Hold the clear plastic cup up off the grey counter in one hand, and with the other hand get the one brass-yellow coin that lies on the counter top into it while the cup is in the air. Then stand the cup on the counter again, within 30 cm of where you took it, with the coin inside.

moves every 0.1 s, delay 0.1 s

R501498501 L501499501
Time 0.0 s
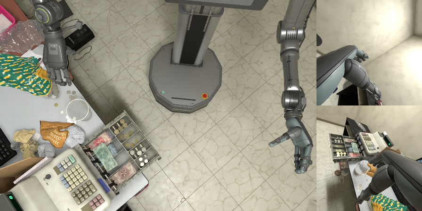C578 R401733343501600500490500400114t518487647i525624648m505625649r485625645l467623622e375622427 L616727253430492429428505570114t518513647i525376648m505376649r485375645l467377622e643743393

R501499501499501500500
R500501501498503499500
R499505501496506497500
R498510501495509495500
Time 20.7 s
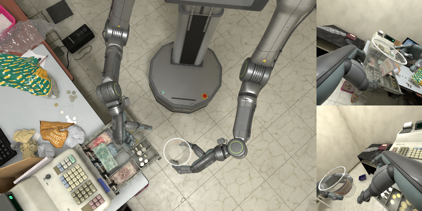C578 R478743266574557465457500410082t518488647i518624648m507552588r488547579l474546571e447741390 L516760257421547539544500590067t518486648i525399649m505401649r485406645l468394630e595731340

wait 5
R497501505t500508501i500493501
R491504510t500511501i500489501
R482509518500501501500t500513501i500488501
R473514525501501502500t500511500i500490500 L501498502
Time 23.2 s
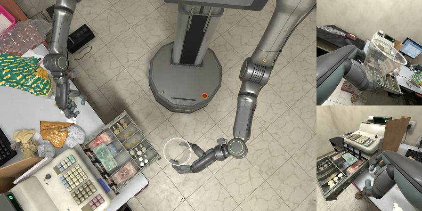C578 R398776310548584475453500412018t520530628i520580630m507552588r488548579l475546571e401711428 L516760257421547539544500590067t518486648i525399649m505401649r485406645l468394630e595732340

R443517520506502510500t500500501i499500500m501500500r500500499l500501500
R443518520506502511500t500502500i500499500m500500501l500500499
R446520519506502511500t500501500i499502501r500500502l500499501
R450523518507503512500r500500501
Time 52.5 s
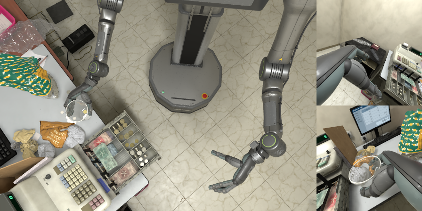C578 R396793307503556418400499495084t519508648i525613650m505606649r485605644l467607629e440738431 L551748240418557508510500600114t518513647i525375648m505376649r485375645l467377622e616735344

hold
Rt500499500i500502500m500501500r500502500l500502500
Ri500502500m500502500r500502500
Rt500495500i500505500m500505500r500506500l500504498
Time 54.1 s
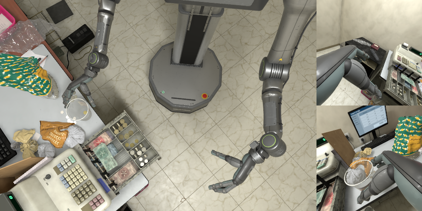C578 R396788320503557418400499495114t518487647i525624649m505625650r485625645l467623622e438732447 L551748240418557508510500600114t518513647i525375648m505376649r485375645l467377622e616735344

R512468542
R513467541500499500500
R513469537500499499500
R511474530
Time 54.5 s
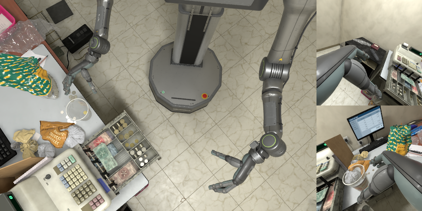C578 R399777335503557418400499495114t518487647i525624649m505625650r485625645l467623622e438724463 L551748240418557508510500600114t518513647i525375648m505376649r485375645l467377622e616734344

R509481521
R506488513
R503494506500500500500
hold
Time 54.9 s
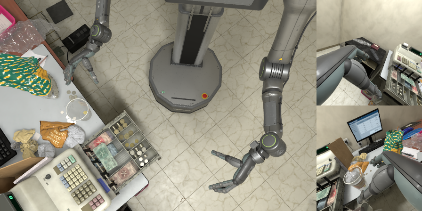C578 R402771342504557418400500495114t518487647i525624649m505625650r485625645l467623622e437720469 L551748240418557508510500600114t518513647i525375648m505376649r485375645l467377622e616734343

hold
hold
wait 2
R501500501
hold
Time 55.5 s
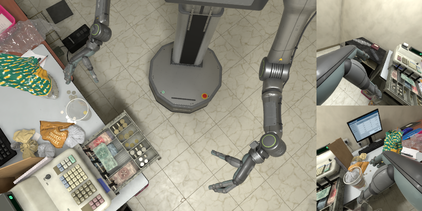C578 R402771342504557418400500495114t518487647i525624649m505625650r485625645l467623622e437720469 L550748240418557508510500600114t518513647i525375648m505376649r485375645l467377622e616734343

hold
hold
hold
hold
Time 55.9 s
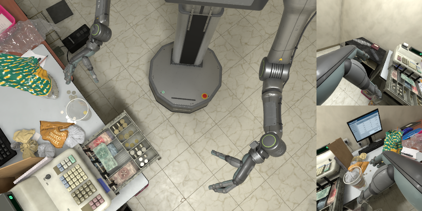C578 R402771342504557418400500495114t518487647i525624649m505625650r485625645l467623622e437720469 L551748240418557508510500600114t518513647i525375648m505376649r485375645l467377622e616734343

hold
hold
hold
hold
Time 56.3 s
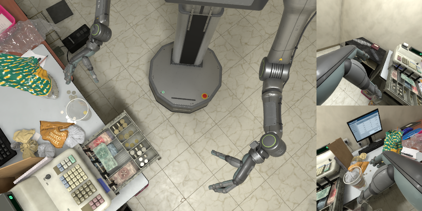C578 R402771342504557418400500495114t518487647i525624649m505625650r485625645l467623622e437720469 L551748240418557508510500600114t518513647i525375648m505376649r485375645l467377622e616734343

done
